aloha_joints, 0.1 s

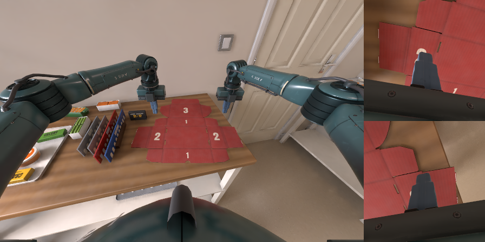R joints 91 24 -96 52 -86 87 -153, 616 -222 96, 0 -1 -100, 0 -100 1, 0. L joints 91 21 -89 65 -90 92 -136, 576 127 124, 0 0 -100, 0 -100 0, 0. Torso joints 400. Base. Head 0 42. Camera 113 0 475, 74 0 -67, 0 -100 0
[1.592, 0.365, -1.551, 1.132, -1.563, 1.604, -2.371, 0.00, 1.593, 0.425, -1.671, 0.901, -1.504, 1.517, -2.671, 0.00, 0.400, 0.000, 0.000, 0.000, 0.000, 0.734]

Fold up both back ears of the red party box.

[1.552, 0.357, -1.566, 0.994, -1.587, 1.558, -2.501, 0.00, 1.575, 0.426, -1.675, 0.901, -1.510, 1.497, -2.672, 0.00, 0.400, 0.000, 0.000, 0.000, 0.000, 0.734]
